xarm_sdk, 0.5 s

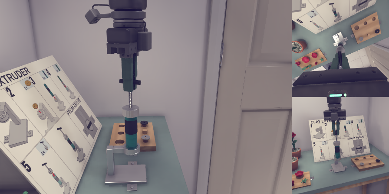R 605 -48 237, 0 0 -100, 29 -96 0, 9. Camera 297 324 367, 55 -77 -31, -81 -58 0
arm.set_servo_cartesian([605.3, -48.3, 237.0, -179.8, 0.1, 16.6])
arm.set_gripper_position(68)

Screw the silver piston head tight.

arm.set_servo_cartesian([605.7, -49.2, 237.4, -179.8, 0.1, 14.7])
arm.set_gripper_position(346)
